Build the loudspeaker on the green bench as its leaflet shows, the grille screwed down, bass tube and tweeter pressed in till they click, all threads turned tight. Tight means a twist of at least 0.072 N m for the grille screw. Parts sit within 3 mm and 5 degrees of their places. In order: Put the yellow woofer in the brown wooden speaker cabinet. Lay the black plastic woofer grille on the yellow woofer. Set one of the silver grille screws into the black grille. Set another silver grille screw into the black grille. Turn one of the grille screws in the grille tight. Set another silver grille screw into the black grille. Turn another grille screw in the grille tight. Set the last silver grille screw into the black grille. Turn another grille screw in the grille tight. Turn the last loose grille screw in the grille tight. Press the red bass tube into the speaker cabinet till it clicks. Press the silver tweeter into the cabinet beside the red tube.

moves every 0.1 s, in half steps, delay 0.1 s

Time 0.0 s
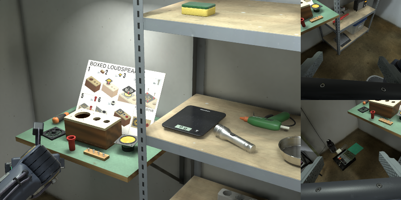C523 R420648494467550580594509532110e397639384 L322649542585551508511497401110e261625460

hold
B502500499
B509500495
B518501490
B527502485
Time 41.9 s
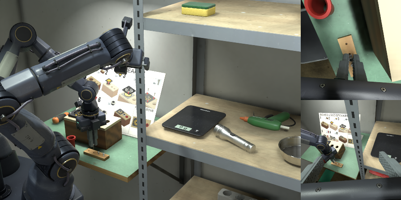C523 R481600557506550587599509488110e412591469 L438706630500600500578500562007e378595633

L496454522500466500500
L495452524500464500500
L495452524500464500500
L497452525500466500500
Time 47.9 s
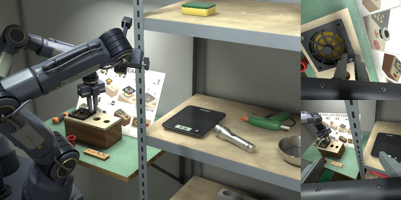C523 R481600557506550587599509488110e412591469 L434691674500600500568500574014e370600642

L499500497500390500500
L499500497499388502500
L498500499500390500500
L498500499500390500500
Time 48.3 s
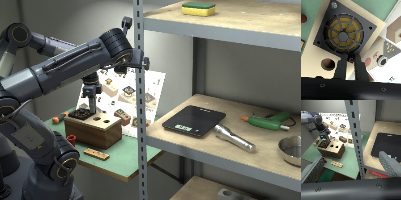C523 R481600557506550587599509488110e412591469 L434691674500600500491500600014e374597637

L496500498500390500500
L498500499500388500500
L498500499500390500500e516494485
L498500499500388500500
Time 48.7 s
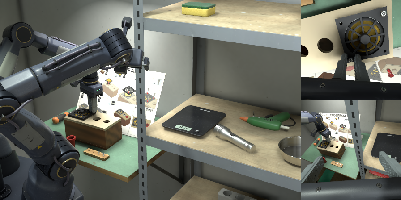C523 R481600557506550587599509488110e412591469 L434691674500600500420500560014e378595633

L498500499500390500500
L498500499500390500500
L498500499500388500500
L498500499500388500500
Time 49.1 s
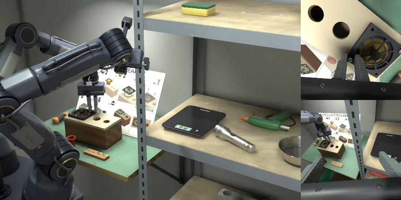C523 R481600557506550587599509488110e412591469 L434691674500600500402500482013e382594629

L498500499500388500500
L498500499500388500500
L498500499500388500500
L498500499500398500486
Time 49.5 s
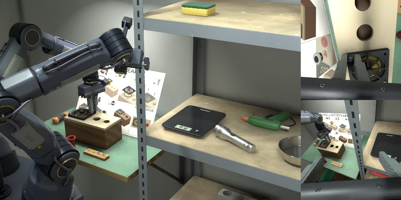C523 R481600557506550587599509488110e412591469 L434690674500600500447500415014e388593624

L498500499500438500500
L498500499500492500500
L496500498500544500500
L496500498500584500500
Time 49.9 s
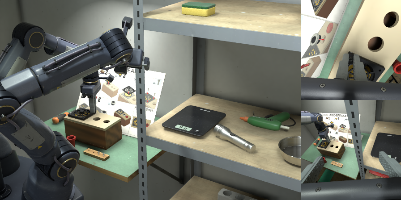C523 R481600557506550587599509488110e412591469 L434690674500600500476500403008e389593623

L496500498500604500500
L496500498500612500500
L496500498500612500500
L496500498500612500500
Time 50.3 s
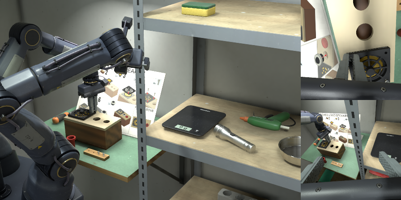C523 R481600557506550587599509488110e412591469 L434691674500600500415500448008e383593628

L496500498500610500500
L496500498500610500500
L496500498500612500500
L496500498500614500500
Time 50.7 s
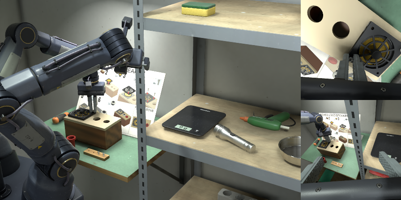C523 R481600557506550587599509488110e412591469 L434691674500600500404500527008e379594632

L496500498500614500500
L498500499500612500500
L498500499500612500500
L498500499500612500500
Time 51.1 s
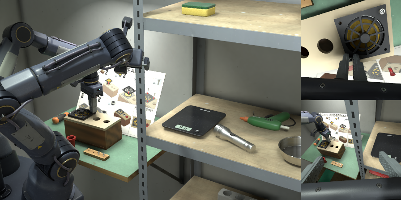C523 R481600557506550587599509488110e412591469 L434691674500600500455500589008e374596637

L498500499500612500500
L498500499500612500500
L498500499500612500500
L498500499500612500500
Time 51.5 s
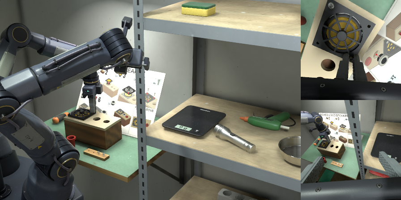C523 R481600557506550587599509488110e412591469 L434691674500600500536500593008e371599641

L498500499500614500500
L498500499500612500500
L498500499500612500500
L498500499501612498500
